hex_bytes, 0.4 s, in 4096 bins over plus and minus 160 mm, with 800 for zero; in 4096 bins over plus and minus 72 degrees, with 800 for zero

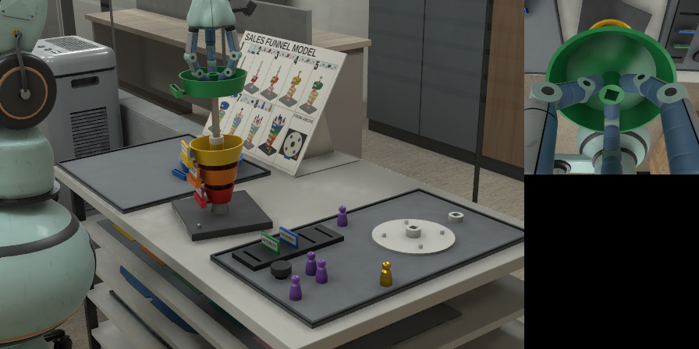R -100 317 1407, 0 100 -2, 13 -2 -99, 19, tips 0 -17 146, 15 9 146, -15 9 146. Base. Camera 1389, -1 34 94, 100 3 0

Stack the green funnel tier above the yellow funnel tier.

8007FE861800800800DFB800800800800800800800800800800800800
